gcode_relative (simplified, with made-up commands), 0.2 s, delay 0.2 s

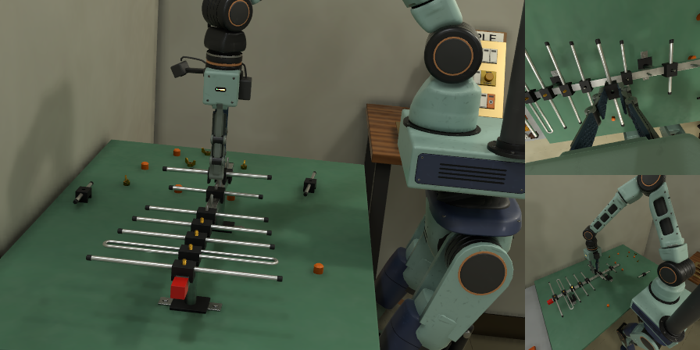R 445 165 176, 0 -1 -100, 6 -100 1, 25. Base. Camera 275 1578 658, 6 -94 -33, -99 -9 8

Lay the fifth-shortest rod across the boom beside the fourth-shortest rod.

G91 G1 X0.0 Y1.0 Z-0.2 A0.0 B-0.1 C-0.3 S1.2
